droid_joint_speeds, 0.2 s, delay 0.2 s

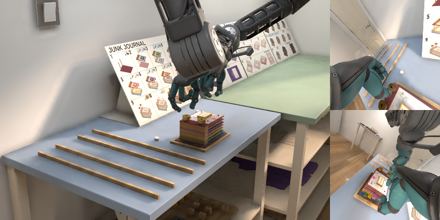R joints 18 64 -78 119 83 -35 -73, 181 -136 115, -4 13 -99, -25 96 14, 19, tips 17 23 107, 17 71 108, 7 43 74, -10 40 66. L joints -26 -5 -57 101 -55 -111 122, 159 6 122, 1 0 -100, -27 -96 -1, 34, tips 15 -23 124, 24 -72 125, 6 -71 125, -10 -40 66. Torso joints 648. Base. Camera -704 787 496, 74 -60 -32, -63 -78 0

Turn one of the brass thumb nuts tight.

[0.00, 0.00, 0.00, -0.01, 0.01, 0.00, -0.01, 0.80, 0.000, 0.000, 0.000, 0.000, 0.000, 0.000, 0.000, 0.000, 0.000, 0.000, 0.000, 0.000, 0.01, 0.00, -0.01, 0.00, -0.01, -0.01, 0.01, 0.65, 0.000, 0.000, 0.000, 0.000, 0.000, 0.000, 0.000, 0.000, 0.000, 0.000, 0.000, 0.000, -0.001, 0.000, 0.000, 0.00]
